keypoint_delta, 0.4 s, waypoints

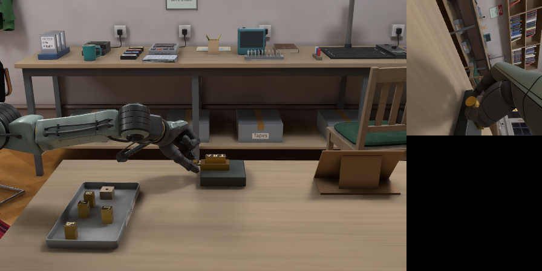R -29 505 1201, 62 77 13, 3 -19 98, 11, tips 19 35 148, 21 76 150, 8 54 75, -13 52 67. Base. Camera 550, 0 33 94, 100 1 0

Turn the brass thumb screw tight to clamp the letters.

R499511470502484569501476544t502517495i502483494m500499501r500500500 B500500500
